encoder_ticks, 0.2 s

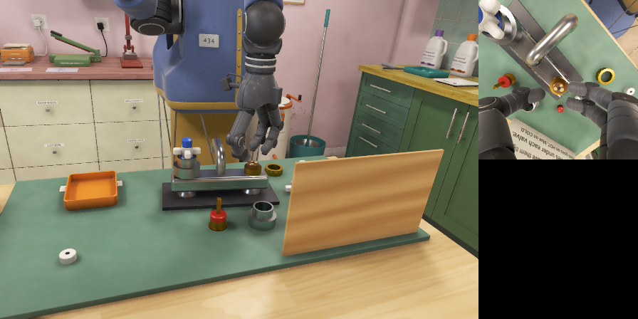R joints 121 23 -119 109 -64 22 42, 710 -49 113, -2 2 -100, -67 74 2, 35, tips 0 -33 159, 15 24 160, -15 24 160. Torso joints 620. Base. Camera 1365 -271 410, -88 26 -41, 25 97 6
3423,2307,689,3293,1317,2299,2531,35,0,-33,159,15,24,160,-15,24,160,620,0,0,2048

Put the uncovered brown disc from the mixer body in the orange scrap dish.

3423,2306,689,3293,1316,2299,2531,28,0,-27,158,15,23,160,-15,23,160,620,0,0,2048
